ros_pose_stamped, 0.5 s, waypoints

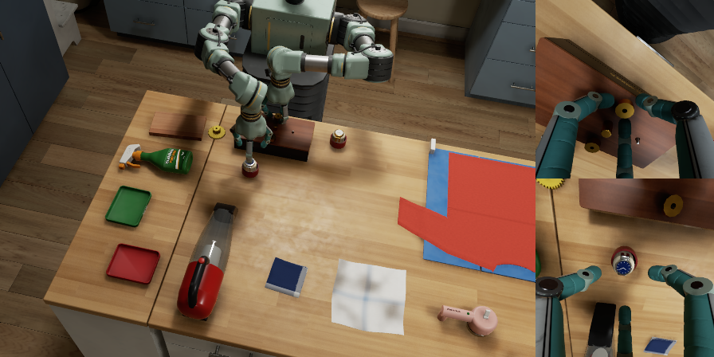R 602 -16 126, 0 1 -100, 36 93 1, 67, tips 0 -42 146, 36 21 147, -36 21 147. L 404 30 83, 0 0 -100, -91 41 0, 33, tips 0 24 147, 21 -12 147, -22 -12 146. Base. Camera 1658 226 1439, -59 -10 -80, -22 98 3
right_pose: {position: {x: 0.6018, y: -0.0161, z: 0.1256}, orientation: {x: 0.185, y: 0.983, z: 0.003, w: 0.001}}
right_gripper: {position: 0.0673}
right_thumb: {thumb_x: 0.0000, thumb_y: -0.0416, thumb_z: 0.1462}
right_index: {index_x: 0.0360, index_y: 0.0209, index_z: 0.1465}
right_middle: {middle_x: -0.0360, middle_y: 0.0210, middle_z: 0.1465}
left_pose: {position: {x: 0.4041, y: 0.0302, z: 0.0835}, orientation: {x: 0.541, y: -0.841, z: -0.001, w: 0.001}}
left_gripper: {position: 0.0330}
left_thumb: {thumb_x: 0.0000, thumb_y: 0.0245, thumb_z: 0.1465}
left_index: {index_x: 0.0210, index_y: -0.0118, index_z: 0.1466}
left_middle: {middle_x: -0.0215, middle_y: -0.0125, middle_z: 0.1462}
base: {forward: 0.0000, left: 0.0000, turn_left: 0.000}

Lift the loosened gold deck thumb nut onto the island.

right_pose: {position: {x: 0.6018, y: -0.0162, z: 0.1256}, orientation: {x: 0.185, y: 0.983, z: 0.003, w: 0.001}}
right_gripper: {position: 0.0678}
right_thumb: {thumb_x: 0.0000, thumb_y: -0.0419, thumb_z: 0.1463}
right_index: {index_x: 0.0368, index_y: 0.0216, index_z: 0.1465}
right_middle: {middle_x: -0.0361, middle_y: 0.0214, middle_z: 0.1465}
left_pose: {position: {x: 0.4044, y: 0.0299, z: 0.0833}, orientation: {x: 0.553, y: -0.833, z: -0.001, w: 0.001}}
left_gripper: {position: 0.0239}
left_thumb: {thumb_x: 0.0000, thumb_y: 0.0195, thumb_z: 0.1465}
left_index: {index_x: 0.0170, index_y: -0.0098, index_z: 0.1466}
left_middle: {middle_x: -0.0185, middle_y: -0.0105, middle_z: 0.1462}
base: {forward: 0.0000, left: 0.0001, turn_left: 0.000}
